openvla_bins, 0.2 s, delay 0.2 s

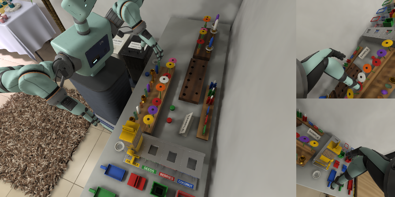R -228 65 582, 9 49 87, 84 44 -33, 81, tips 13 -10 103, 18 89 104, 3 90 105. L 12 -207 734, 9 53 84, -85 -40 35, 81, tips 13 10 103, 18 -89 104, 3 -89 105. Base. Camera 898, -7 -54 -84

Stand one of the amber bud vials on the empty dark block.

128 128 128 128 128 128 255 128 128 128 128 128 128 128 128 128 120 153 149 128 132 138 161 128 122 128 128 134 128 128 133 128 128 128 128
